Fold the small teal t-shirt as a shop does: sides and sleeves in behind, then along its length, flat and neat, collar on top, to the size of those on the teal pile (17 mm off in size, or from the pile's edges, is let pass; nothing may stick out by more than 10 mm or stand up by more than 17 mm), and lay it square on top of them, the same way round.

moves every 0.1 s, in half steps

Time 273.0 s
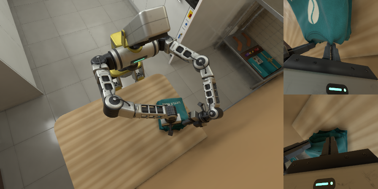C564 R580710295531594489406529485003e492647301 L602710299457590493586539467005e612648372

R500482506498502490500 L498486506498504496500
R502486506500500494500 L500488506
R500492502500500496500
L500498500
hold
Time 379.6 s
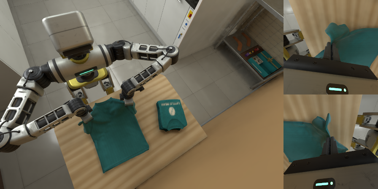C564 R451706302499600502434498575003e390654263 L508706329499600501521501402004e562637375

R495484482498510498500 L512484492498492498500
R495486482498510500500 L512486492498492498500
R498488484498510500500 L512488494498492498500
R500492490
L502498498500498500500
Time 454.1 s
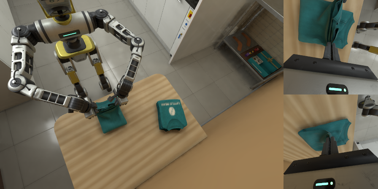C564 R462715315528595514456500590003e378665328 L490715329472595486456500590003e519660407

R496512508494500496500 L496512510494500496500
R493524518486500494500 L493524518488500494500
R491528520484500492500 L493528522486500492500
R493526520486500492500 L493528520486500492500
R493524518488500494500 L493526518486500494500
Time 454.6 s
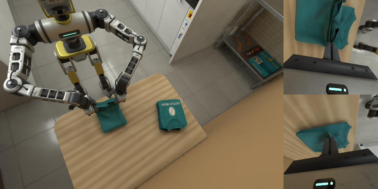C564 R460721319533594504456512589003e371667328 L488721333477595477456511589003e523662414

R492522516488500494500 L494522516488500494500
R494522514488500494500 L494520514488500494500
R494520510490500494500 L494522512488500494500
R494520510490500494500 L496520510490500494500
R494518510490500494500 L496518510490500494500
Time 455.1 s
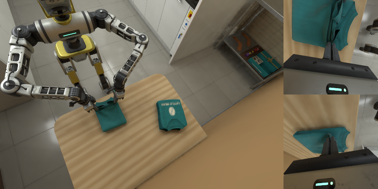C564 R459726323537593495457522587003e366670328 L487727337481593467457522587003e527664420

R494518510490500494500 L496518510490500494500
R494516510490500494500 L496516508490500494500
R496514506490500496500 L496514506490500494500
R496512504492500496500 L496512506492500496500
R498508504 L498508504496500498500
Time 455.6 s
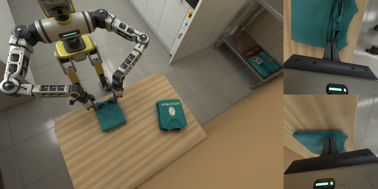C564 R457731325542590485458534584003e363672328 L485731339486590458458533585003e528666424

L500504502498500498500
hold
hold
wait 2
L502498498
hold
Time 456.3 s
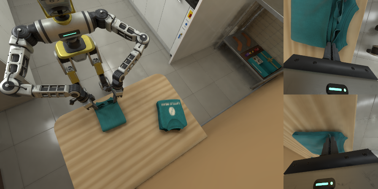C564 R457731325542589485458534584003e363672328 L486731339487589457458534584003e528667424

hold
hold
R498502502510498506509 L498502502512498506510
R498502506522498511522 L496502506524498513523
R496498508526500513500 L494500508526500513500
R494498512524500513513 L494498512524500511512
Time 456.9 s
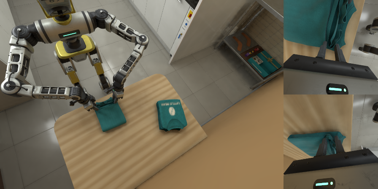C564 R457732326536593497456519588025e365672328 L485732340481593470456519588026e527666420

R494498514518500509500 L492496514518500511500
R492500512514500508512 L492498512514500508512
R492500512512500506500 L492500512510500506500
R494500512508500504512 L492500512508500504512
R492500516504500504500 L492500516506500502500
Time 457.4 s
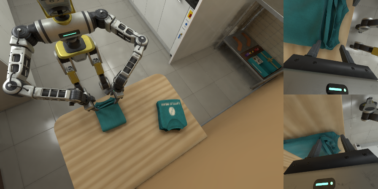C564 R455731330530595510455505589062e367672328 L483731344474595482455504589062e526666419

R491498518504500502512 L491498518504500502513
R489498518 L491498520
R491496518500500500514 L491496518500500500514e506490510
R493494518 L492494516
R492492516498500500514 L492492514498500500514
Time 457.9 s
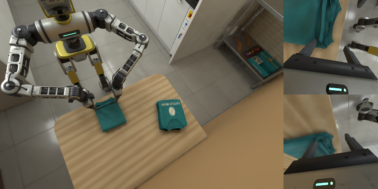C564 R453730335529595511455503589088e365672328 L481730349474595484455503589089e527665421

R492490514494500498500 L492490514494500498500
R494488512492500496500 L494488514492500496500
R496492508496500496500 L496492508
hold
R500500500
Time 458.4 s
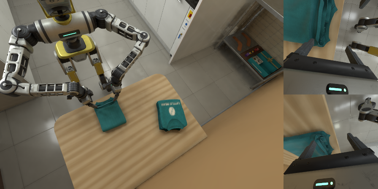C564 R451728338531595507455508589102e362671328 L479728352475595480455507589103e529663424

hold
hold
R502500496 L502500498 B499500500
R504500492 L506500492 B497500500
R508500488 L508500488 B494500500
R510500484 L508500484 B491500500
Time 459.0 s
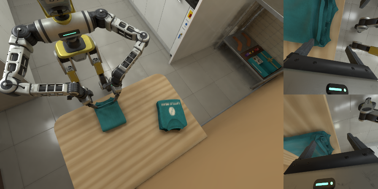C564 R451728337531595508455507589102e362671329 L480728351475595480455507589103e528664424

R509498480 L509500480 B488500500
R511498478 L511498478 B487500500
R513500476 L513498478 B486500500
R513502476 L513500476 B486500500
R513500476 L511502476 B485500500
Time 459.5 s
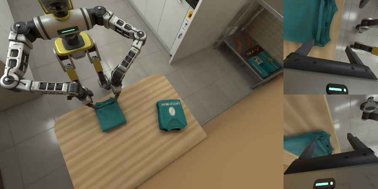C564 R451728337531595508455507589102e362671335 L480728351475595480455507589103e522664427

R513500476 L513500476 B486500500
R511500478 L513500478 B487500500
R511500482 L509500480 B489500500
R508500484 L508500486 B491500500
R506500488 L506500490 B494500500
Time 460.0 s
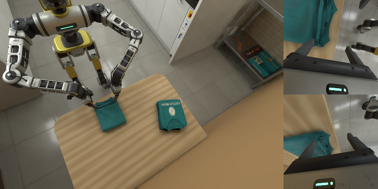C564 R451728338531595508455507589102e363671342 L479728352475595480455507589103e517665430

R504500494 L504500492 B497500500
hold
hold
hold
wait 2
Re500502500 L500498500e500504500
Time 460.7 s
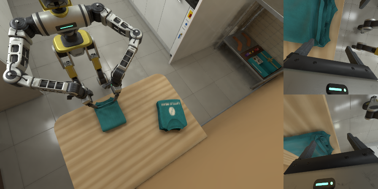C564 R451728338531595508455507589102e363671342 L479728351475595480455507589103e516665430

R500498500e500506498 Le502506500
Re500512498
Re500514498 Le502514502
Re500514498 Le502516502
Re500516498 Le502518502
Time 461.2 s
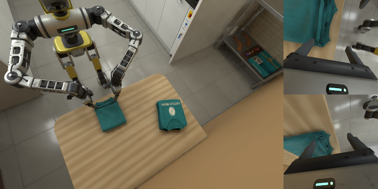C564 R451728338531595508455507589102e362674342 L479728351475595480455507589103e517668430

Re500516498 Le502518500
Re500518498 Le502520500
Re500520498 Le500522500
Re500520498 Le500520500
Re502520498 Le500522500
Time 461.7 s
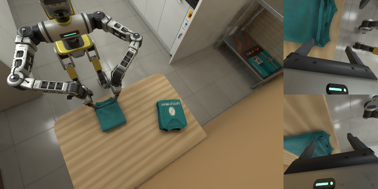C564 R451728338531595508455508589102e362679341 L479728351475595480455507589103e517673430

Re502522498 Le500524500
Re502524500 Le498524498
Re504524500 Le498524498
Re504520500 Le498522498
Re502516500 Le498518498
